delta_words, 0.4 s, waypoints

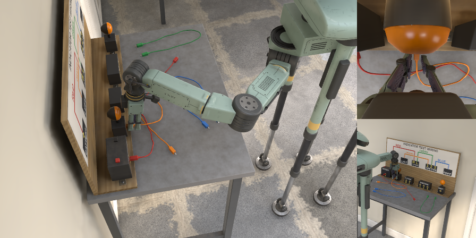R -202 1068 850, -16 99 -3, -18 0 98, 22. Base. Camera 1963, -3 78 63, 100 3 0

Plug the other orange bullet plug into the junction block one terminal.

R up 2 tipaway 0 open 6 B500500500
